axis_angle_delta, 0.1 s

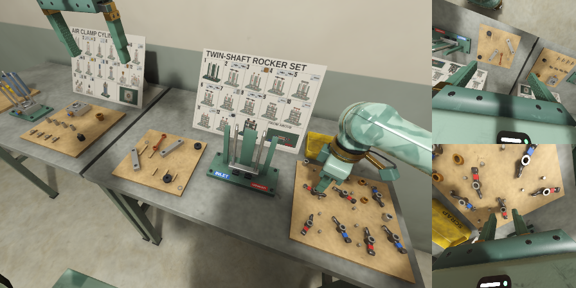R 493 -183 79, -1 -1 -100, -92 38 0, 34. L 455 356 376, 0 0 -100, 0 100 0, 110. Base. Camera 144 22 522, 66 19 -72, 27 -96 0

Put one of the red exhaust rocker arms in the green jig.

right position: 0.0 0.0 -1.0; rotation: -0.01 0.06 -1.00 0.5; gripper: 2.5
left position: 0.0 0.0 0.0
